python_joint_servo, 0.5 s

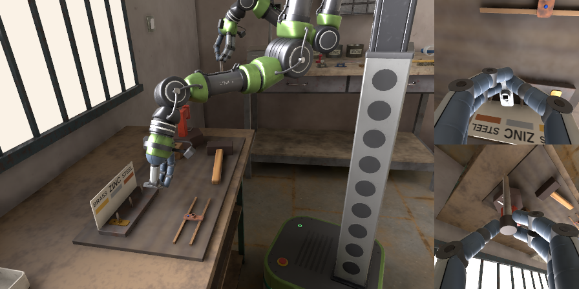R joints -35 3 122 -22 -87 -119, 469 43 1124, 13 37 -92, -92 40 2, 13, tips 0 -15 146, 12 15 146, -12 14 146. L joints 57 4 85 -19 -62 -124, 335 609 896, 21 -10 -97, -23 96 -15, 0, tips 0 8 144, 12 -1 144, -12 -13 148. Torso joints 796. Base. Camera -143 1094 1300, 48 -77 -42, -86 -51 -6
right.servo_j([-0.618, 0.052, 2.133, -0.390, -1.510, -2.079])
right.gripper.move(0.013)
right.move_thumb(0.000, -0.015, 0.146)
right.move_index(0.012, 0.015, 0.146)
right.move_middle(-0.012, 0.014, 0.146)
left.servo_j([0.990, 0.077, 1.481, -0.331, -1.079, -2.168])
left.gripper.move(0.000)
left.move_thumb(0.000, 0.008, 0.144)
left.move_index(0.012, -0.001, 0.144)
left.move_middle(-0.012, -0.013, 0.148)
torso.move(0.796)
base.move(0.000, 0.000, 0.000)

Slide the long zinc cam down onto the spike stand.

right.gripper.move(0.000)
right.move_thumb(0.000, -0.005, 0.142)
right.move_index(0.012, 0.004, 0.141)
right.move_middle(-0.012, 0.007, 0.143)
left.servo_j([1.014, 0.085, 1.430, -0.409, -0.980, -2.245])
left.move_thumb(0.000, 0.001, 0.141)
left.move_index(0.012, 0.001, 0.143)
left.move_middle(-0.012, -0.003, 0.144)
